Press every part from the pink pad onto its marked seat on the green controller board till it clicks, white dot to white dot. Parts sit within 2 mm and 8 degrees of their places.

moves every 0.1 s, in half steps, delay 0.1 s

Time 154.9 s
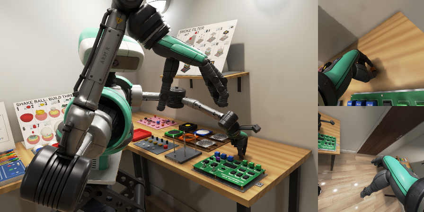C513 R511526367501600500600499506096t515488623i521606624m504606625r487607622l472604602e451549343 L581618497504600506441507419010t516471625i515435626m507456568r490458561l479460555e514556541

Lm500501503r500501503l500501502
L500494500t499500500m500500502l500500502
L498488500t499499500m500499502
L498482500t500501500i500498500r500500501
L500476500
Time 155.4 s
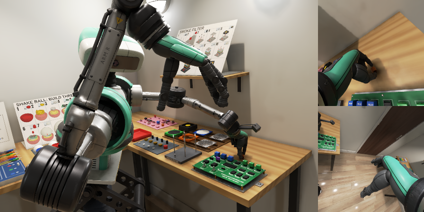C513 R512526367501600500600499506096t515488623i521606624m504606625r487607622l472604602e451549343 L581616497504600506441507419012t515473625i515434626m507457573r490460565l479461559e514555542

L500476502
L500482502496504500500
L500488502494510498500
L500492504490516498500m499500501
L500494508486522496500
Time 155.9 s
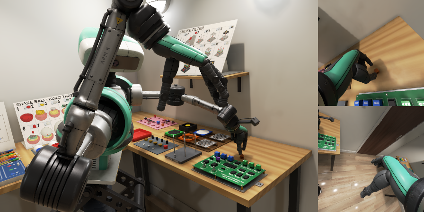C513 R512526367501600500600499506096t515488623i521606624m504606625r487607622l472604602e451549343 L581611497505600503437505422014t515474625i516432626m507456574r490460566l479461559e513553546

L500494508482528494500
L500494510478534494500
L500494510474538494500e466498572
L502494512472542494500
L502494514472544492500
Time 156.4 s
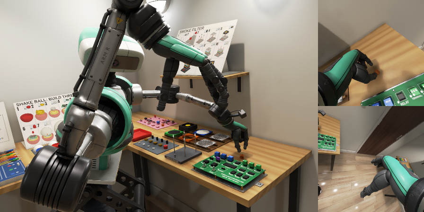C513 R511526367501600500600499506096t515488623i521606624m504606625r487607622l472604602e451549343 L581610498507598481417496445014t515474625i516432626m506456575r490460566l479461559e505553565

L502498514470546492500
L502500512468548492500
L502502512468550492500
L504502512468548492500
L506502512468546494500
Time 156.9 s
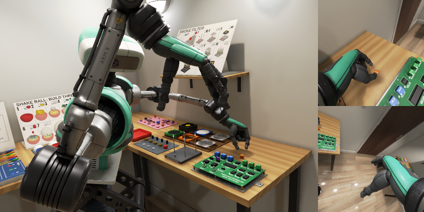C513 R511526367501600500600499506096t515488623i521606624m504606625r487607622l472604602e451549343 L581610500498589453401492488014t515474625i516432626m506456575r490460566l479461559e494557578

L508504514470542494500
L508506512474538492500
L506506510476534492500
L504504506480528494500
L502504504484524496500
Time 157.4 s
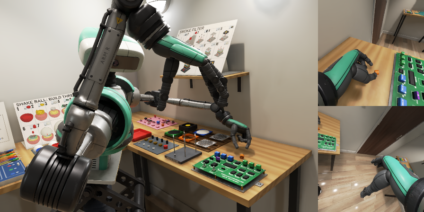C513 R511526367501600500600499506096t515488623i521606624m504606625r487607622l472604602e451549343 L583610503483575437403500525014t515474625i516432626m506456575r490460566l479461559e492567577

L502502502488518496500
L502502502492512496500
L500502502496506498500
hold
hold
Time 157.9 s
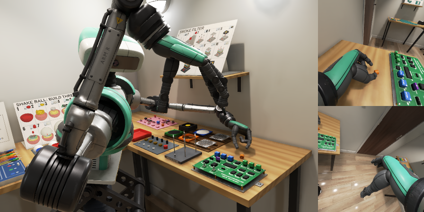C513 R512526367501600500600499506096t515488623i521606624m504606625r487607622l472604602e451549343 L583611503477571433407504537014t515474625i516432626m506456575r490460566l479461559e493570574

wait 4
L500498500
hold
hold
L500500500
L500506496500506500500
L500514494500510500500
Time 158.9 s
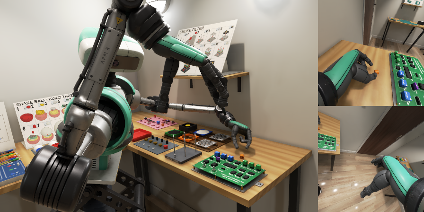C513 R511526367501600500600499506096t515488623i521606624m504606625r487607622l472604602e451549343 L583611503476571433407504537014t515474625i516432626m506456575r490460566l479461559e493570574

L498518490
L496518488
L496516488e502502498
L496514490e502500498
L496512492
